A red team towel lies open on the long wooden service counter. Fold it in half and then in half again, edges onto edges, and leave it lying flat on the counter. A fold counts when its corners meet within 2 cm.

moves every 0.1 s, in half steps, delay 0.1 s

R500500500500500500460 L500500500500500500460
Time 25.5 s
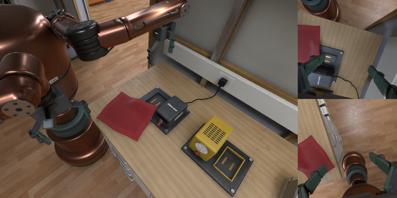C552 R429625311500600500427500432138e353569269 L517619413500600500573500568138e451565358

R500500500500500500460 L508496498504500497460
R500500500500500500460 L520490493511500497460
R499500502500500500460 L545478484524502490500
R497500501500498500460 L573464469538502484500
R498500499500498500461 L602448450551502473460
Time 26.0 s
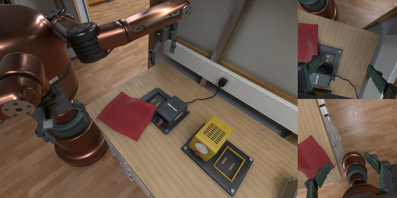C552 R429625311500600500427500432109e353569269 L521617411502600507573494568128e450566357

R498498499 L623436432561502463460e479566472
L631426414564504453460
L632420399561504446468
R500500500500498500500 L625416386556506439500
L618414375549508435500
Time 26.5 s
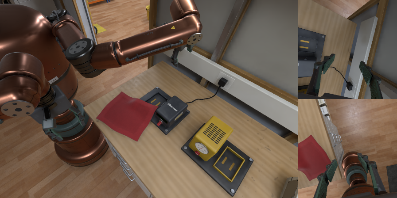C552 R428625311500600500428500431075e353569269 L544604397527586544566451556084e447578353

L606414366543510430500e487564491
R499500502501498498500 L595412358537514427500e492560493
L583412351532518424500e489558494
R499498502501498498500 L574410347528522422500e496560500
R500498500500498500500 L563412341523526419500e498562504
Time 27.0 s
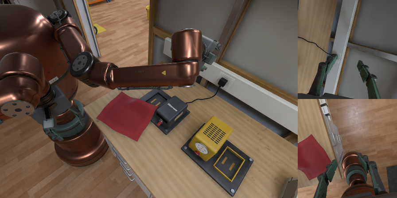C552 R428625311501600500429501430075e353569269 L564588371562550560537414534075e446590352

L554410336519532419500e504562509
R499500502500496500500 L545412333517538418500e508562511
L535412330515542417500
L526416330515548417500
R499500502501496498500 L519418331514556419500
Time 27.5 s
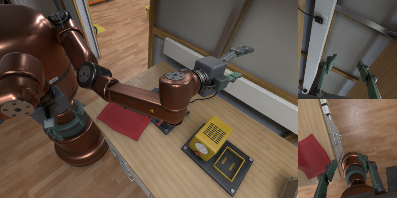C552 R428625311501600501430501429075e353569269 L573569336589497545487403519075e449603355

L512424338517562423500
R501498503503496499500 L505430344520568425500
R501498503502496501500 L498438356528572431500
R500498504502496501500 L494450367536574438500
R502500505500494500500 L491464386545574447500e591546613
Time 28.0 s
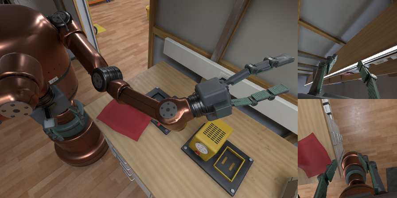C552 R429625312501600502432502427075e352569268 L575557309588453508453414520075e456611363

R501500507501494498500 L487478402553570456500e603526633
R501500510501494498500 L481494422565564464500
R501500512501492498500 L475516437574556472500
R502502517501492498500 L466538457584546479500
R502502522501490498500 L456558476592534486500
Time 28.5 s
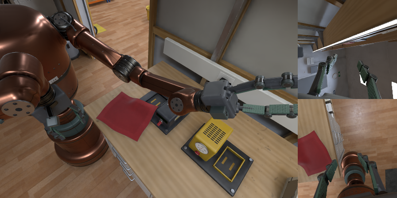C552 R429625313502600502435503424075e353570269 L571554291563441449437423511075e478616392

R504504527501490498500 L443582496597524493500
R506504535503490499500 L428602516599514497500e564434689
R508508543503490499500 L411620529600508504500
R509512550503488499500 L397632540600504509500
R510516558501488498500 L384640546598502512500e522410628
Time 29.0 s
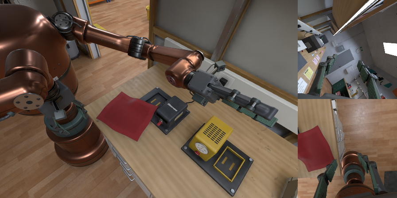C552 R431626320502600504441505420075e356571270 L559572293556484419436429470075e489608424

R511520563501488498500 L374644548595504517500
R512522566501490498500 L368644547592506523500
R513524568503492499500 L367644544588508527500
R514526567503492499500 L364642540586510530500
R513528564503492499500 L364640538583512536500
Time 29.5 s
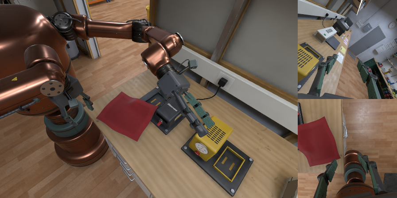C552 R433631333503600505446506416075e364573275 L536600302552539424443450435075e491594436

R512530561 L361636538584512538500
R512532559501494498500 L359634542584514543500
R510532553 L357626546584512546500
R508532548 L355620549585510548500
R507532538 L359608551585508548500
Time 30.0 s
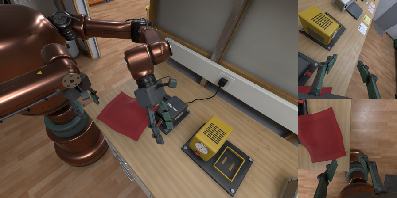C552 R435637344503600505449506414075e371576280 L510627310530584456449475418075e491591424

R506536531 L365598552584506546500
R504544522 L380590549577504539500
R502556517 L403588541563502532500
R500568509 L431588531545500522500
R500576504 L459586517527500513500
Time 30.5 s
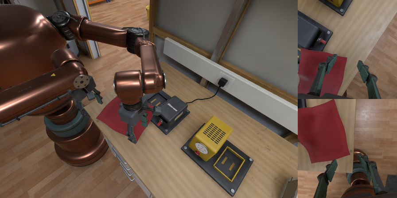C552 R436645348503600505450506414075e374579282 L490644318508600497450501414075e488592407

R501570503 L479576509
R499556502 L491558504
R499538502 L496536503
hold
hold
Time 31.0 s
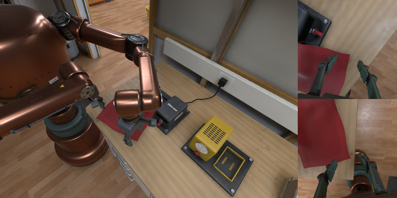C552 R436656349503600506450506414075e374586282 L486656320504600506450507414075e486598402

hold
hold
R498510499500498500460 L500512500500498500460
R499522497500498500460 L501522503500498500460
R499532497500496500460 L501532503500498500460
R501534498500498500463 L501534503500498500462
